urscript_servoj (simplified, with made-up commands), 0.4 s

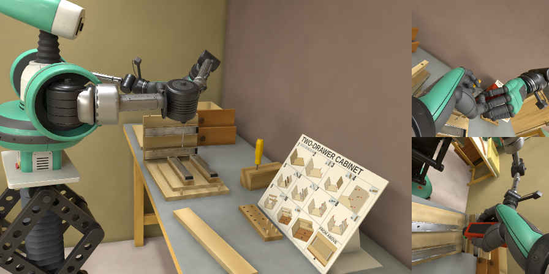R joints 92 15 -74 67 119 -82 -97, 502 81 312, 27 31 -91, -78 62 -3, 36, tips 15 19 125, 21 69 125, 5 70 125, -11 70 122, -28 64 109. L joints 87 80 -93 122 44 -1 125, 505 133 352, 18 -97 -16, -98 -18 0, 10, tips 17 -29 106, 18 -65 108, 7 -44 74, -10 -40 66, -21 -39 60. Torso joints 318. Base. Camera -164 -1203 646, 49 82 -30, 86 -50 5
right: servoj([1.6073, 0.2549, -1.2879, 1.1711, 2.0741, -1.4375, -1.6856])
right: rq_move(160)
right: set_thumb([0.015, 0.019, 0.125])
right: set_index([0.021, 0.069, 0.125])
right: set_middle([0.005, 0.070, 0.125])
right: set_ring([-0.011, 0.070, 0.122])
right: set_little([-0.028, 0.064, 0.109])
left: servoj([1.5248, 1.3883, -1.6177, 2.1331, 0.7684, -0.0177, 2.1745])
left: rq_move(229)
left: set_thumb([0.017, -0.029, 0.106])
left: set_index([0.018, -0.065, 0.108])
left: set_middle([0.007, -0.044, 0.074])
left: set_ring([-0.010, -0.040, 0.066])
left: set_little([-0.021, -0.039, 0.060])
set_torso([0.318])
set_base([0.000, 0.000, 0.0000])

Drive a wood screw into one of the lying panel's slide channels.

right: servoj([1.6056, 0.2688, -1.2843, 1.1845, 2.0767, -1.4373, -1.6861])
right: rq_move(200)
right: set_thumb([0.018, 0.064, 0.108])
right: set_index([0.020, 0.045, 0.116])
right: set_middle([0.005, 0.057, 0.120])
right: set_ring([-0.011, 0.064, 0.121])
right: set_little([-0.027, 0.063, 0.109])
left: servoj([1.4863, 1.3817, -1.5729, 2.1383, 0.7567, -0.0342, 2.1806])
left: rq_move(228)
left: set_thumb([0.017, -0.028, 0.107])
left: set_little([-0.022, -0.039, 0.059])
set_base([0.003, 0.056, 0.0344])
